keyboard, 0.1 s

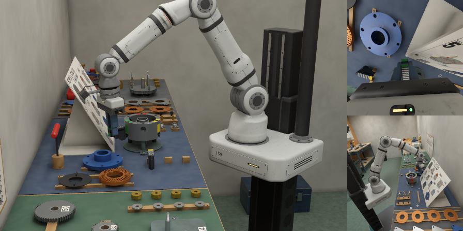R -201 526 1535, 5 100 3, -56 1 83, 18. Base. Camera 611, 0 29 96, 100 -1 0

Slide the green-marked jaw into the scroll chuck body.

> a1 f1 w2 x18
